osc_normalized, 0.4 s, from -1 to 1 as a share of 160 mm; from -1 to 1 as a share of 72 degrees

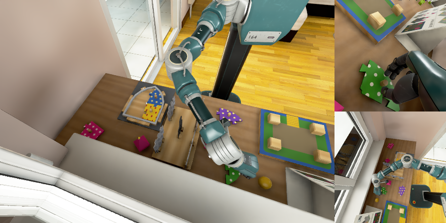R 624 -79 40, 0 0 -100, 1 100 0, 23, tips 15 28 125, 24 66 126, 6 65 126, -10 41 66, -21 39 60. Base. Camera 802 -299 669, -53 -11 -84, -12 99 -5

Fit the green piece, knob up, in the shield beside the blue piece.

[-0.003, -0.003, -0.084, 0.004, -0.004, 0.000, 0.89, 0.001, 0.031, 0.000, 0.000, -0.037, 0.001, 0.000, -0.048, 0.001, 0.000, 0.000, 0.000, 0.000, 0.000, 0.000, 0.000, 0.000, 0.000]
